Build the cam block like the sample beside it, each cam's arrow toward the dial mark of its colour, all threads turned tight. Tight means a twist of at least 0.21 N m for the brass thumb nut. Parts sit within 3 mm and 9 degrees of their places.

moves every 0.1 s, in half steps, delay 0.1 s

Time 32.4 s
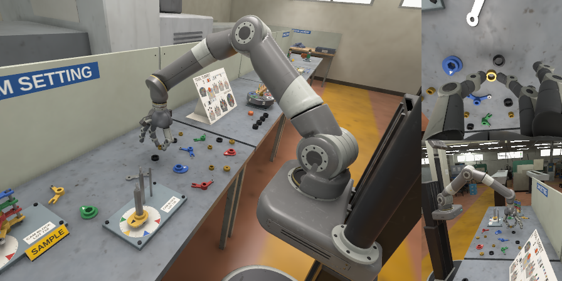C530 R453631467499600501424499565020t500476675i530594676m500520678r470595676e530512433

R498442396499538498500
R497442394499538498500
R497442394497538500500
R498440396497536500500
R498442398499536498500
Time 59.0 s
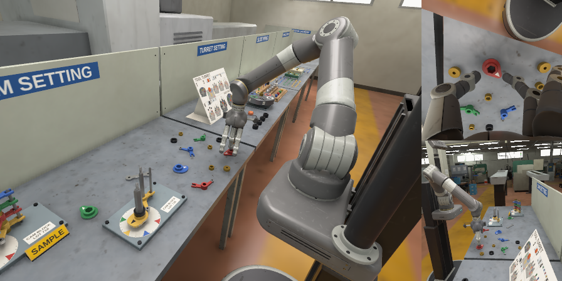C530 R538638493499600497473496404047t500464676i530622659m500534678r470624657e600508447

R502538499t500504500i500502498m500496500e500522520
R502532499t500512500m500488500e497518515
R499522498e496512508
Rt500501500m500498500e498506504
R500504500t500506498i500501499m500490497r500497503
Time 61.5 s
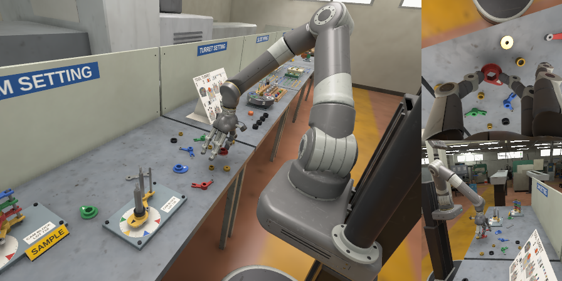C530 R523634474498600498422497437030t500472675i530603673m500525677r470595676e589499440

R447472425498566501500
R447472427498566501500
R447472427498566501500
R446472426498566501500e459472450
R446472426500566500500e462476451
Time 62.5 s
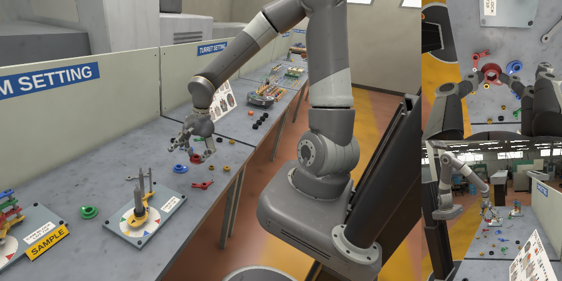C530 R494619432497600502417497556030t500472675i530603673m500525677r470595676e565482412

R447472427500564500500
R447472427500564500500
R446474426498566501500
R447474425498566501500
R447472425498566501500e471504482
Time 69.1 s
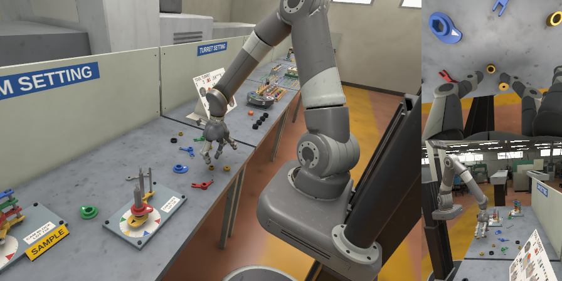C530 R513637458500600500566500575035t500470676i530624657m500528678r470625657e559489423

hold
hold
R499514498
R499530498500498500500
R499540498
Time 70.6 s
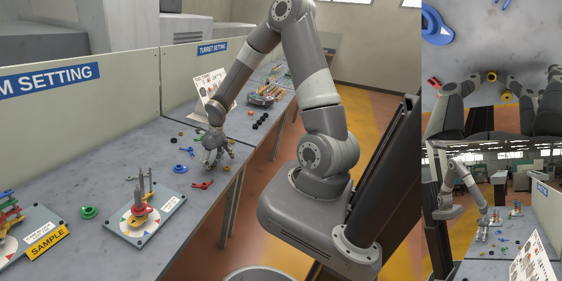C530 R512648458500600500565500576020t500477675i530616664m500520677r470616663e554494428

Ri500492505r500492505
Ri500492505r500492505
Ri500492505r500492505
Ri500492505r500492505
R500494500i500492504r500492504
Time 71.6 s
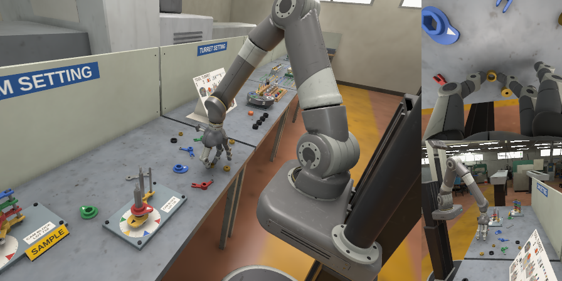C530 R512643457500600500566500576020t500477675i530596676m500520677r470596676e555492426

R441444439500510500500e494474449
R431442430500510500500e493476448
R428442429500512500500e491480449
R428442429500512500500
R428442426498510501500
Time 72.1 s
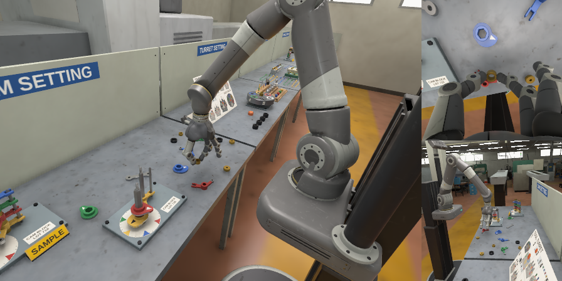C530 R494627440500600501573499568020t500477675i530595677m500520677r470595676e554485411

R430442428498510501500
R428444429499512498500
R428442429499512498500
R428442429498512501500
R430442428498510501500
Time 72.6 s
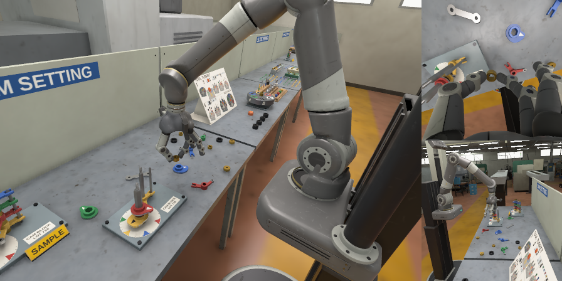C530 R474611420501600501580499560020t500477675i530595677m500520677r470595676e550482400

R430442428498510501500
R428446429500512500500
R430460432500512500500e466512496
R438482439498510501500
R461512462498506501500
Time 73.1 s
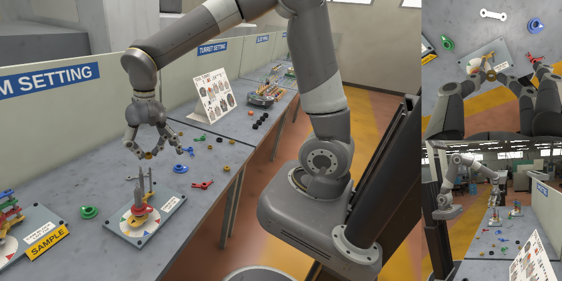C530 R455597400500600501586499550020t500477675i530595677m500520677r470595676e544483395

R485532484
R498526497
hold
hold
hold
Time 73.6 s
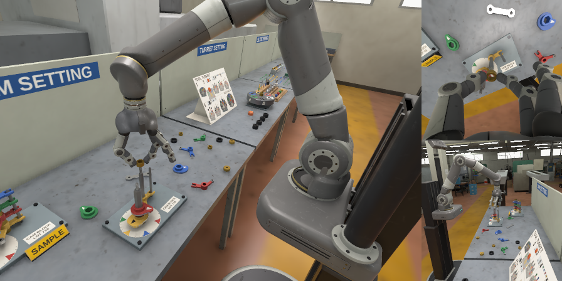C530 R451602396500600500587500549020t500477676i530595677m500520677r470595676e538486395

R500518500
R500534500498500501500t500507497m500491497r500499500
R499542498
R500540500
R500538500
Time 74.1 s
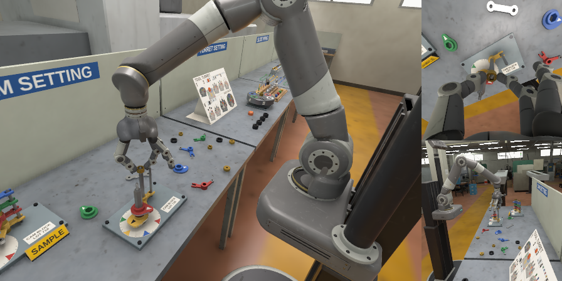C530 R451609396500600499587501549020t500477675i530595677m500520677r470594677e536487397

R500542500
R500554500
R500568500
R500574500e465528517
R502570499e467528516
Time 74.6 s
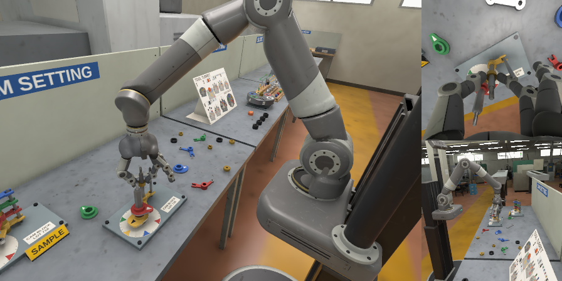C530 R451625396500600499587500549020t500477675i530595677m500521678r470594676e529492399

R501550502e476522508
R500530500t500505499m500492498e485514504
R502512499t500502499m500497499e494504502
Rt500499500m500501500
Rt500498500m500502500
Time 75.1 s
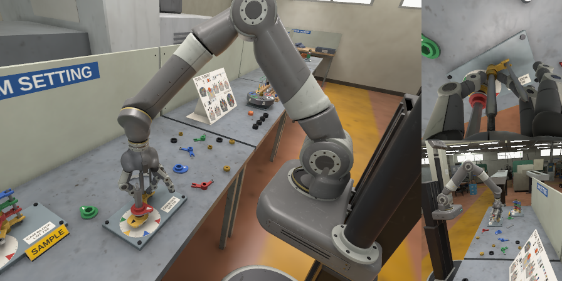C530 R451635396500600499587501549021t500477675i530595677m500521678r470594676e523497401

Rt500497500m500503500
Rt500497500m500503500
Ri500507497m500503500r500507497
R498496501t500498500i500517491m500503500r500518490
R498474501t500498500i500523486r500520489
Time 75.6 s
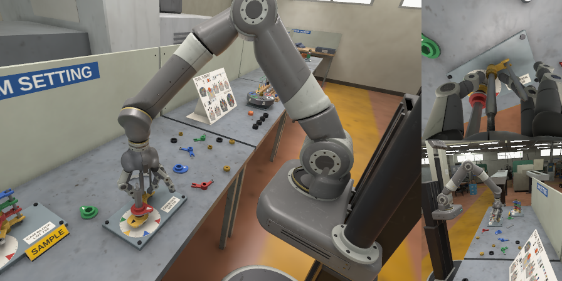C530 R451634396500600500587501549029t500473675i530598675m500525678r470598675e523497401

R500448500t500498501i500519487r500518488
R503424500i500512491r500514490
R503406500i500508493r500510492
R503398500500496500500i500505495
R509400505499490498500t500497500i500504497m500503500r500502498
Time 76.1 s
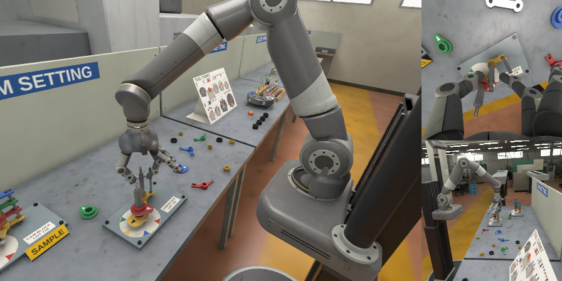C530 R451616396499600500587501549033t500471676i530621660m500527678r470623659e531490398

R529418518499472496500r500501499e553472497
R548442529499452496500r500501499e555476506
R562486535498440494500r500503497
R566524537498436494500
R564544537498434494500
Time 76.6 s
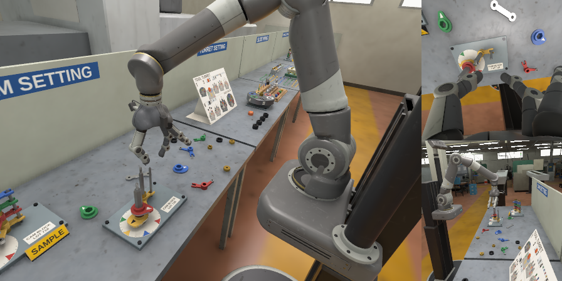C530 R463602403502600499562499579038t500468676i530625657m500530678r470623659e546483397

R566550537500434493500
R569550538501434494500
R568550536501434494500
R568550536501434494500
R568552536502434496500
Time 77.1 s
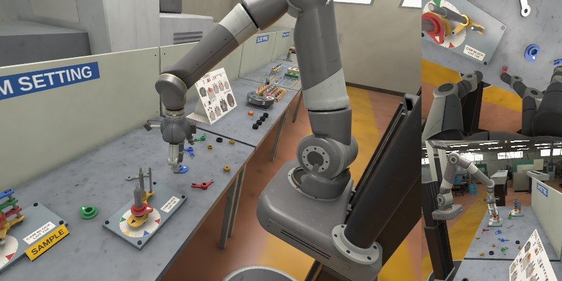C530 R482615413507600502502498600038t500468676i530625657m500530678r470622659e551482401

R567550534504434495500
R567550534505434496500e513502520
R565550536505436496500e516504521
R563548532505440496500e511504517
R544544521503458498500
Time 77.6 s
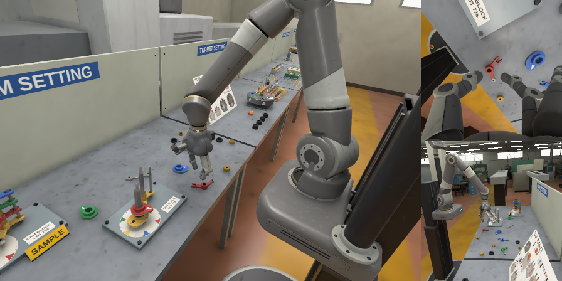C530 R500630423507599509442496582038t500468676i530625657m500530678r470622659e555483406

R523540510502478499500
R508524504
hold
hold
R500500500500500500500
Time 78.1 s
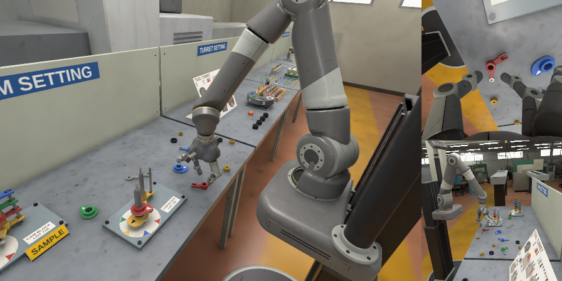C530 R505636425506599511430496572038t500468676i530625657m500530678r470622659e553484410

hold
R500502500
R500514500
R499530498
R499538498
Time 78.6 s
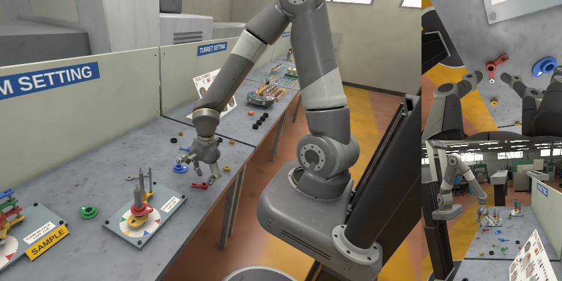C530 R505639425506599511430496572038t500468676i530625657m500530678r470622659e552485411

R499538498t500505500m500496500r500502498
R500530500t500512500m500488500
R500520500t500512500m500488500
R500510500t500503499m500497499
Rt500505497i500497503m500491496r500501499
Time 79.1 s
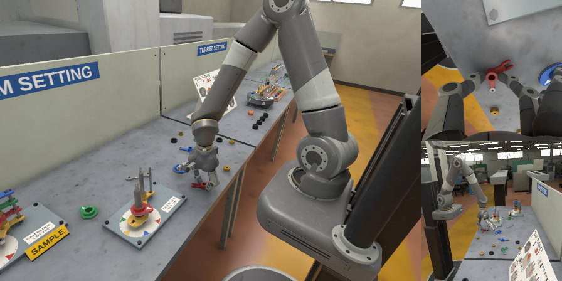C530 R504647425506599511430496572024t500476677i530625657m500523679r470621660e545490415

Rt500511495i500493506m500481492r500497502
Rt500515494i500493506m500476490r500494505
Ri500492506r500493505
Rt500516494i500492506m500476490r500495504
Ri500492506r500495503
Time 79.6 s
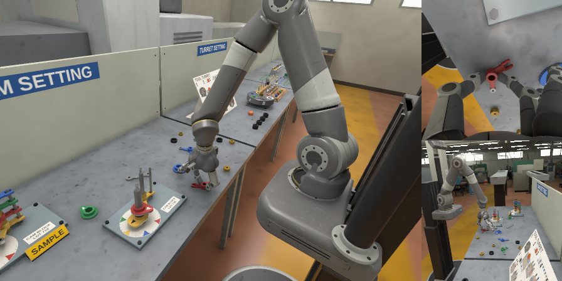C530 R504647425506599511430496572022t500476675i530616664m500521677r470613667e544490415

R500500500i500492505r500494504
R500496500i500492505
R499480498500502500500i500493504r500494503
R494460495500508500500i500493504
R475448487500526500500
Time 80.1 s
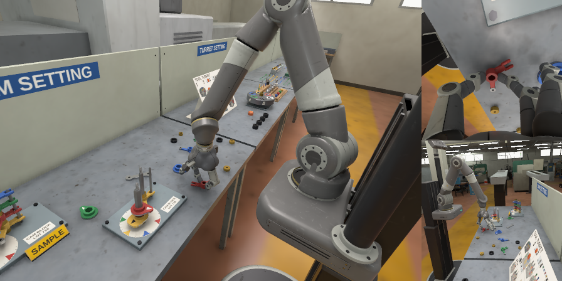C530 R504644425506599511431496573022t500476675i530605672m500521677r470604672e546489414

R452444477500546500500i500495502r500495503
R440444468500558500500i500496502r500494503
R440444468500562500500e494494482
R440444468500562500500i500496502
R440444471500562500500i500497501r500497501
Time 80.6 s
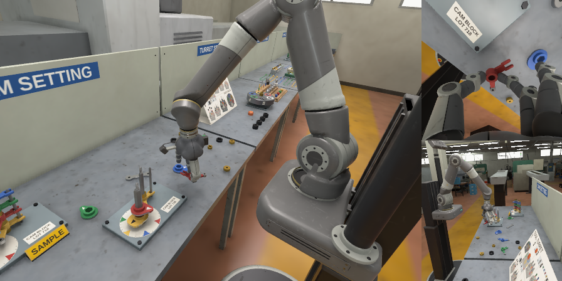C530 R491629418510599508473495596022t500476675i530598675m500521677r470597675e548485407

R438444469500562500500
R440444468498562501500
R440446468498560501500
R438446469500560500500
R440446468500562500500
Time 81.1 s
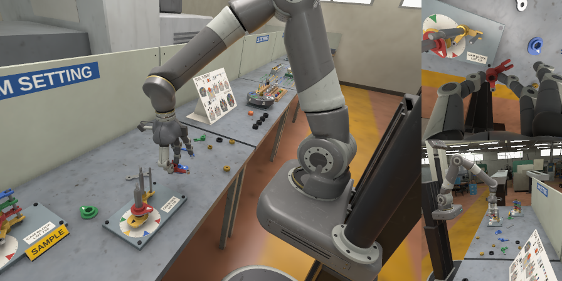C530 R474613409513599500532496595022t500476675i530595676m500521677r470595676e544485402

R441444469500562500500
R441444469498560501500
R440446468498560501500e484508495
R443460468500560500500
R449480473500554500500
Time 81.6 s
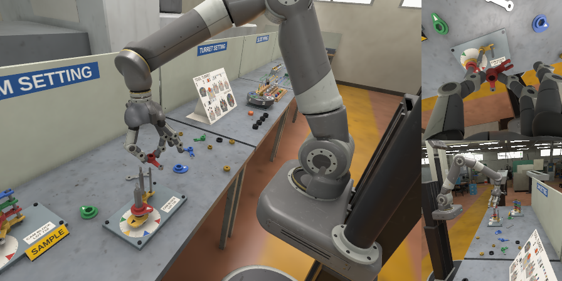C530 R457598400511599493580496560022t500476675i530595676m500521677r470595676e539486398

R467510483500534500500
R487530493498514501500
R498524501
R501506502
hold
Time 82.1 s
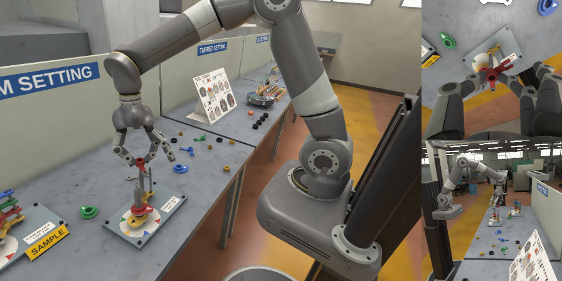C530 R451601397509599490591496541022t500476675i530595676m500521677r470595676e534489398

hold
R500516500
R502532499499500498500
R500538497
R499536498
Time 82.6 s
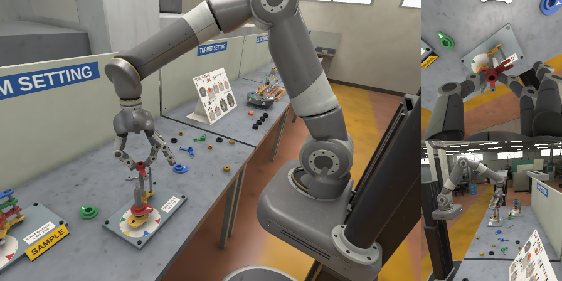C530 R451606396509599490591496541022t500476675i530595676m500521677r470595676e532490399

R502534499
R503536500
R500548500
R502562499
R502568499e471528518
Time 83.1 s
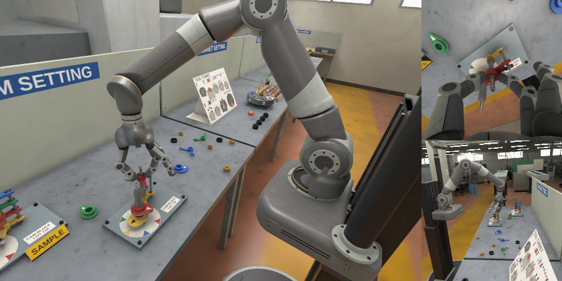C530 R451618396509599490591496541022t500477675i530595676m500522677r470595676e527494401

R502564499e471528518
R502548499e477520510
R500530497500502500500t500512496m500481493e486512505
Rt500504499m500493498
Rt500499500m500501500
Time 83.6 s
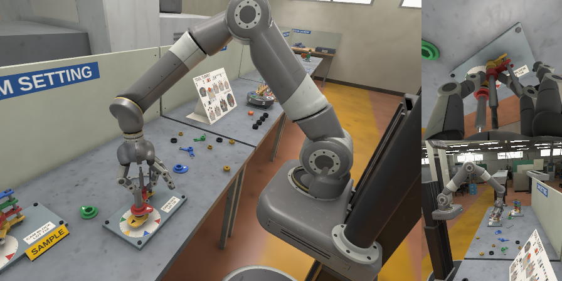C530 R451631396510599490591495540022t500476675i530595676m500522677r470595676e521500404

Rt500498500m500502500
Rt500497500m500503500
Rt500496500m500503500
hold
Ri500511494m500502500r500511494
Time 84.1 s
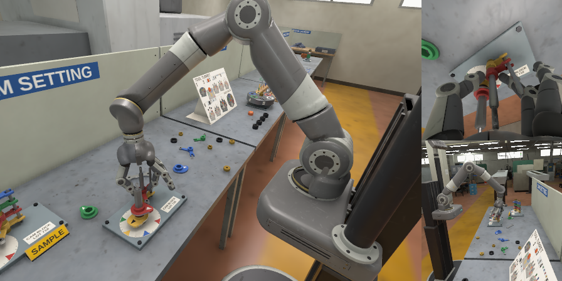C530 R451631396510599490591495540030t500473675i530595676m500526678r470595676e521500404

R501496502t500498500i500517491m500502500r500519489
R501474502i500517490r500520488
R500448500t500498500i500516489r500518488
R500422500i500514490r500513491
R501406502t500495500i500511492m500505500r500508493
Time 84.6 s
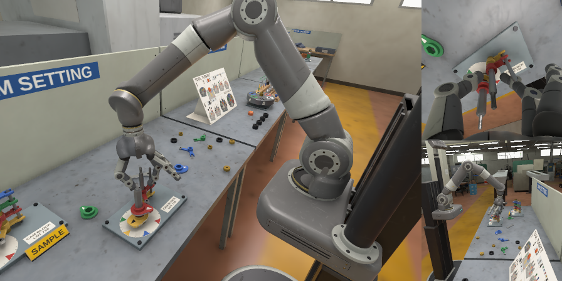C530 R451623396509599490591496540035t500470675i530616664m500528678r470618662e523497403

R505400506t500494500m500506500r500504496
R511408517502498499500i500502498r500502498
R529448551502496499500i500501499e540480507
R547492585501494502500r500501499
R558518605501494502500i500503497
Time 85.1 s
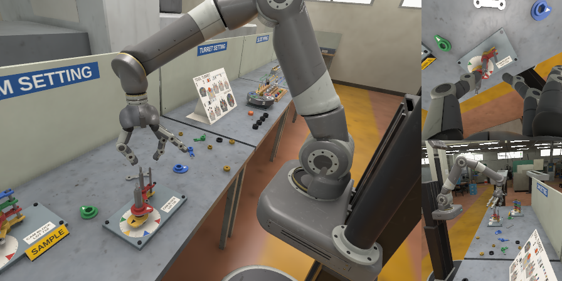C530 R456602404509599491591496542046t500464676i530622659m500534678r470624657e535488399

R559524603501494502500
R558526599501494502500
R559528603503494500500i500504497
R559528603504494502500e524502535
R559528603504494502500i500502498
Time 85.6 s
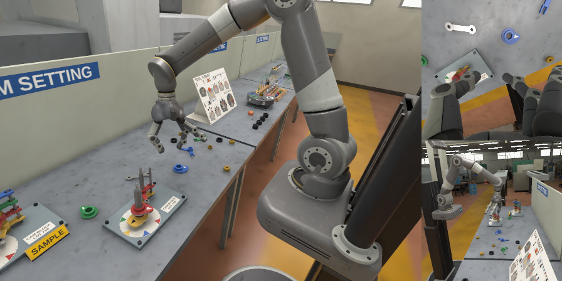C530 R472609432507599493588497547047t500464675i530624658m500534678r470624657e543487406

R558526602504494502500
R560526601502494503500
R560526601502494503500
R559528603504494502500
R558526602504494502500e518520547
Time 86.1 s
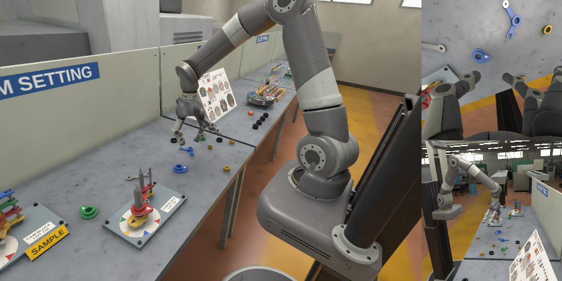C530 R488617461505600495585498553047t500464675i530625657m500534678r470624657e549489417

R558526602504494502500e521522550
R558526602502494503500e521524550
R558526602502494503500e521528550
R558526602504496502500e521530550
R560526601504496502500e522534551
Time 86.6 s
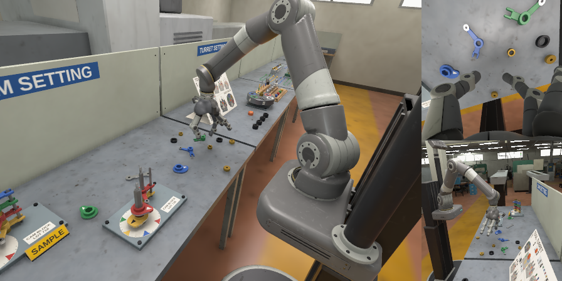C530 R504624489503600497582499558047t500464675i530625657m500534678r470624657e555495431

R560528601502494503500e525538552
R558528602502494503500e525542552
R557526600504494502500e526544550
R552526591504494502500
R536530560
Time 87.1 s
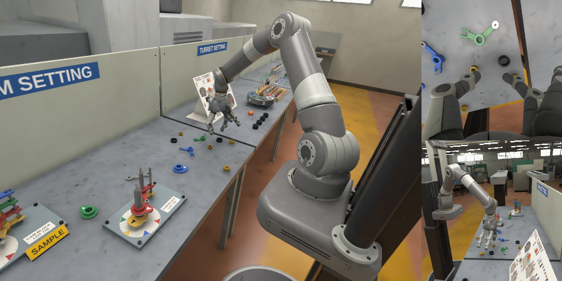C530 R520632517501600499578500562047t500464675i530625657m500534678r470624657e561507446

R518530529
R503518510
hold
R500500500501500502500
hold
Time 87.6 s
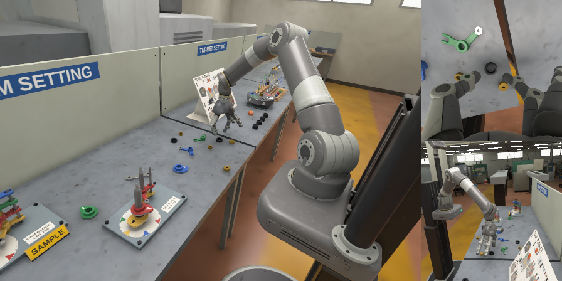C530 R524637524500600500578500563047t500464675i530625657m500534678r470624657e563513451

hold
hold
R499500498
R499500498
R499500498
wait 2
R500514497
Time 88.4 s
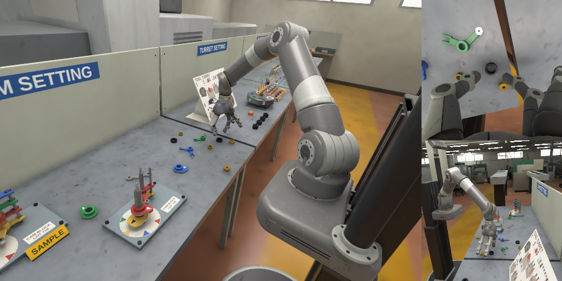C530 R524637523500600500578500563047t500464675i530625657m500534678r470624657e563513451

R499530496
R500540497
R500538500t500503500m500496500
R502532499t500511500m500489500
R500522500m500489500
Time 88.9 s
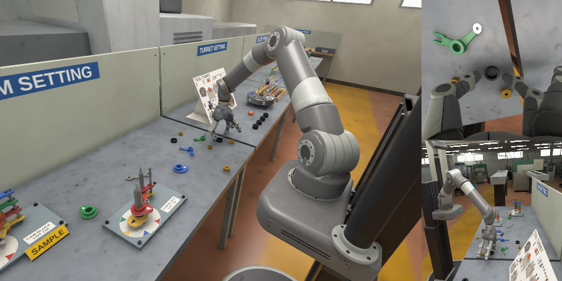C530 R524646523500600500578500563044t500465675i530625657m500532678r470624657e562517453

Rt500507500m500494500
R500502500t500500499i500498501m500497499r500499502
Rt500503499i500493506m500492497r500496503
Rt500504498i500493506m500490496r500493506
Rt500505498i500492506m500491497r500492506
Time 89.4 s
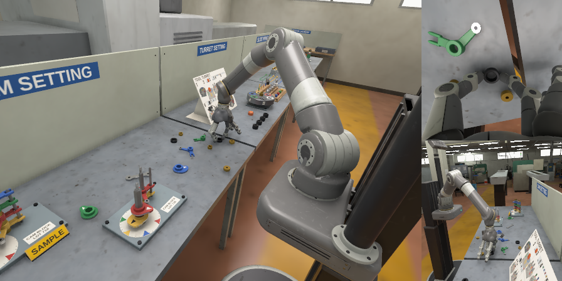C530 R524647523500600500578500563032t500471675i530621660m500526678r470622659e562518454

Rt500507498i500492506m500490497r500492506
Ri500492506r500492506
Ri500492505r500492505
Ri500492505r500492505
Ri500492505r500492505
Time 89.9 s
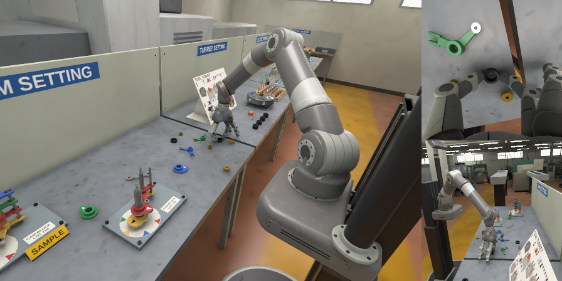C530 R524648523500600500578500563031t500471675i530609669m500525677r470610668e562518454

Ri500492505r500492505
Ri500492504r500492504
Rr500492504
R501500502i500496502r500493504
Ri500496501
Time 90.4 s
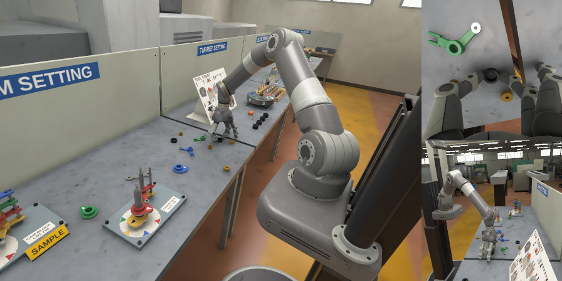C530 R524648523500600500578500563031t500471675i530598675m500525677r470598674e562518454

hold
hold
R500494500
R500488500
R499480498
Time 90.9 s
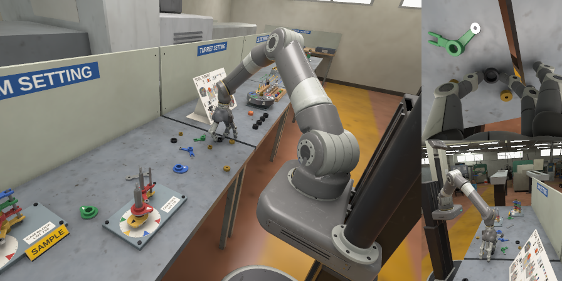C530 R524647523500600500578500563031t500471675i530594676m500525677r470595676e562518454

R495474491
R482466463
R469462433
R457462412e489444453
R452464401e487444447
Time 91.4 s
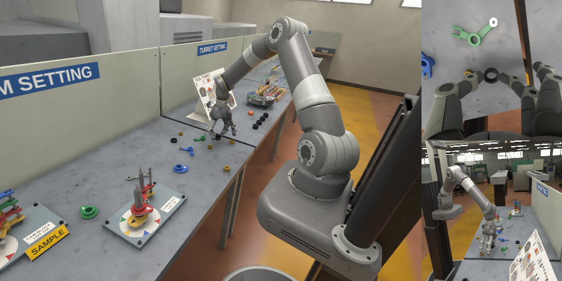C530 R519639513499600500578500563031t500471675i530594676m500525677r470595676e561510448

R451466397e483448442
R450464395e484452439
R449464398e485456441
R451464397e486460443
R451464397e488464441
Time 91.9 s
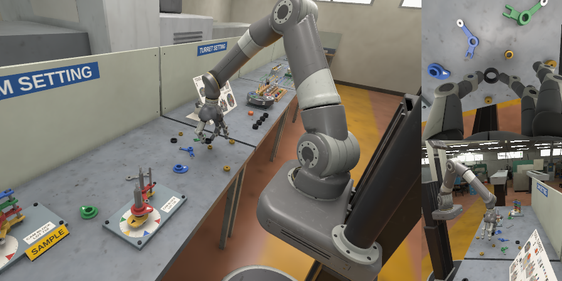C530 R506629484500600501578500563031t500471675i530594676m500525677r470595676e557495432

R449464398e489468443
R449464398e490472445
R449464398e491474446
R451466397e493478448
R451466397e494480449
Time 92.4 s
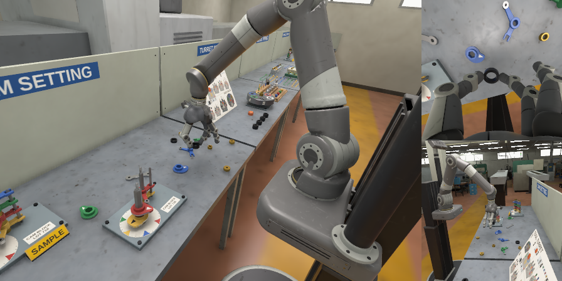C530 R492619456500600501578500563031t500471675i530594676m500525677r470595676e554486415

R450464399e495482454
R449464398e496486455
R451464397e494490459
R451464397
R449464398
